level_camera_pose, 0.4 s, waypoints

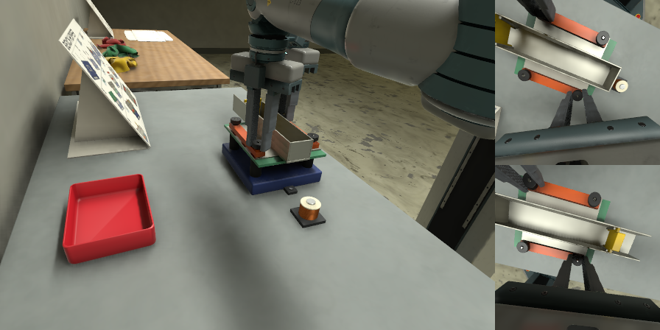R 116 265 710, 0 100 0, -49 0 87, 24. L 42 264 537, 0 100 0, 81 0 -59, 25. Base. Camera 1175, 4 51 86, 100 -7 0
R529566428500600500451500587024 L511566384500600500581500441025 B500500500

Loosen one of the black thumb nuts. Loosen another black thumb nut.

R529566427500600500400500495014 L511566384499600500590501544014
